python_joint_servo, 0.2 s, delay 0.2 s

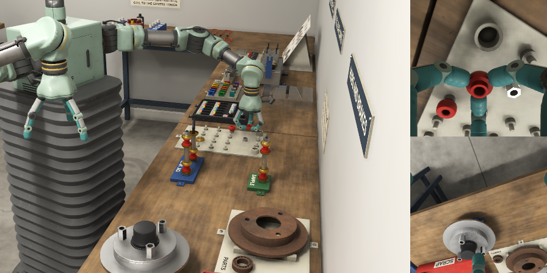R joints 110 70 -84 116 -126 138 120, 383 -368 284, 0 0 -100, 55 84 0, 142, tips 0 -82 147, 71 41 147, -71 41 147. L joints 87 52 -107 66 -108 85 -26, 557 459 27, 0 0 -100, 97 -24 0, 21, tips 0 19 131, 16 -9 131, -16 -9 131. Torso joints 404. Base. Camera 1246 -1190 776, -43 81 -40, 87 49 3
right.servo_j([1.916, 1.214, -1.473, 2.026, -2.194, 2.415, 2.092])
right.gripper.move(0.142)
right.move_thumb(0.000, -0.082, 0.147)
right.move_index(0.071, 0.041, 0.147)
right.move_middle(-0.071, 0.041, 0.147)
left.servo_j([1.520, 0.909, -1.866, 1.146, -1.894, 1.481, -0.445])
left.gripper.move(0.021)
left.move_thumb(0.000, 0.019, 0.131)
left.move_index(0.016, -0.009, 0.131)
left.move_middle(-0.016, -0.009, 0.131)
torso.move(0.404)
base.move(0.000, 0.000, 0.000)

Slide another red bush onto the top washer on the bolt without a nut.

right.servo_j([1.916, 1.214, -1.473, 2.025, -2.194, 2.414, 2.092])
left.servo_j([1.663, 0.907, -1.867, 1.483, -1.981, 1.616, -0.164])
left.gripper.move(0.006)
left.move_thumb(0.000, 0.007, 0.123)
left.move_index(-0.001, 0.000, 0.119)
left.move_middle(0.000, 0.000, 0.119)
